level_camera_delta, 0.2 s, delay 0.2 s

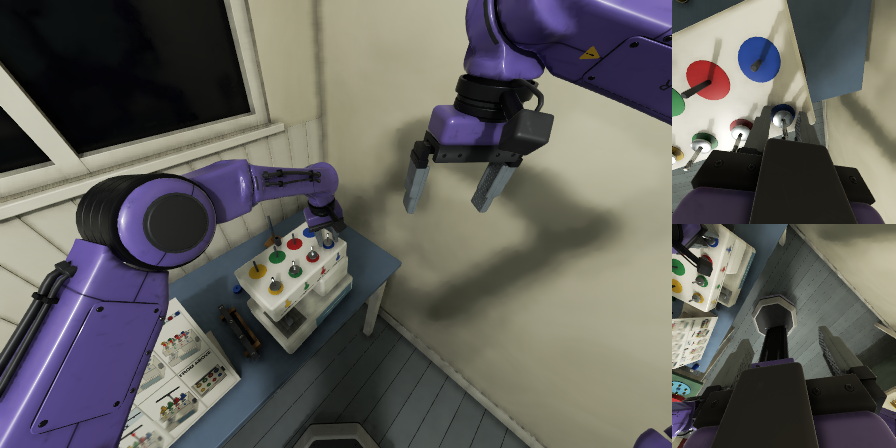R 160 198 261, 0 100 0, 100 0 3, 94. L -25 489 457, 8 100 5, 94 -9 33, 36. Base. Camera 1465, 0 68 73, 100 0 0

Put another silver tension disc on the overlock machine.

R500500500 L478443497499496500500 B500500500
